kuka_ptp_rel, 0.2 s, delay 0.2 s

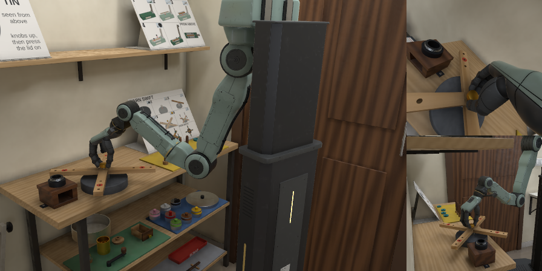R joints -31 13 111 -2 -88 3, 547 299 920, -1 0 -100, 88 47 -1, 23, tips 18 31 148, 30 73 149, 8 74 149, -13 50 70. Torso joints 660. Base. Camera -822 855 1504, 75 -59 -30, -61 -79 2

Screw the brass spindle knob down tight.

PTP_REL {A1 -3.72, A2 2.20, A3 -3.24, A4 -10.49, A5 -5.54, A6 16.94}
GRIP(8.4)
